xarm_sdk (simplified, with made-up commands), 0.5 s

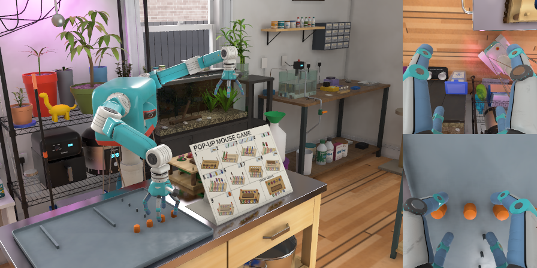R 325 -742 957, -1 0 -100, -100 -4 1, 81, tips 0 -48 123, 47 0 123, 0 46 123, -47 0 123. L 541 94 1226, 0 0 -100, 0 -100 0, 126, tips 0 73 123, 73 0 123, 0 -73 123, -73 0 123. Base. Camera 601 -1956 1625, -10 95 -29, 100 10 -2
right.set_servo_cartesian([325.4, -742.4, 956.7, 179.5, 0.0, -87.8])
right.set_gripper_position(546)
right.move_thumb(0.0, -48.4, 122.9)
right.move_index(46.9, 0.0, 123.0)
right.move_middle(0.0, 45.9, 122.9)
right.move_ring(-47.0, 0.0, 123.1)
left.set_servo_cartesian([541.4, 93.6, 1226.4, -179.9, 0.1, -0.2])
left.set_gripper_position(850)
left.move_thumb(0.0, 72.7, 123.1)
left.move_index(72.8, 0.0, 123.1)
left.move_middle(0.0, -72.7, 123.1)
left.move_ring(-72.8, 0.0, 123.1)
base.move(0.0, 0.0, 0.0)

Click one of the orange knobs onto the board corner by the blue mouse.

right.set_servo_cartesian([325.1, -742.7, 945.6, 179.5, 0.0, -87.8])
right.set_gripper_position(444)
right.move_thumb(0.0, -41.3, 122.9)
right.move_index(37.8, 0.0, 123.1)
right.move_middle(0.0, 36.9, 122.9)
right.move_ring(-38.0, 0.0, 123.1)
